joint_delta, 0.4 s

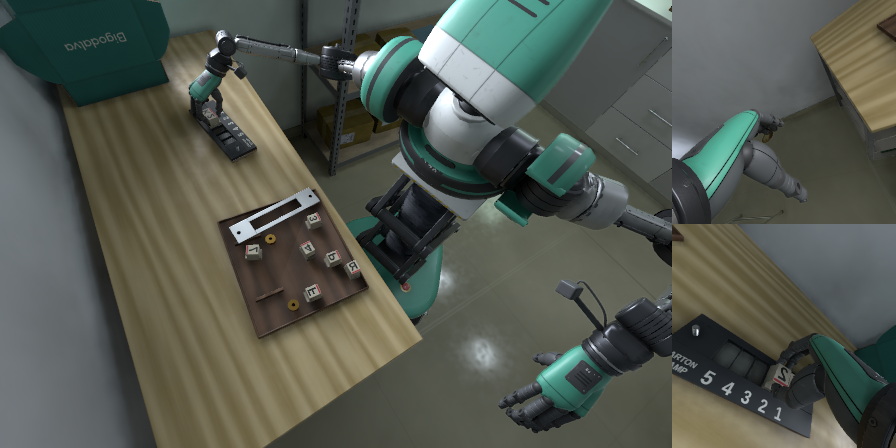R joints -22 56 57 91 77 -71 -25, 382 -641 52, 1 1 -100, 100 -6 1, 26, tips 16 27 124, 24 68 125, 6 68 125, -10 43 56, -22 42 51. L joints 108 118 -79 133 89 -67 17, 383 416 176, 0 -1 -100, -100 1 0, 96, tips 15 12 123, 21 -106 124, 4 -106 125, -13 -107 122, -28 -104 102. Torso joints 170. Base. Camera 697 163 786, -40 -30 -86, -72 69 9

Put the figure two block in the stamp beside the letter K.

R501497494498499506497485t501519495i499491498m500491497r500500500l501499501 B500500500
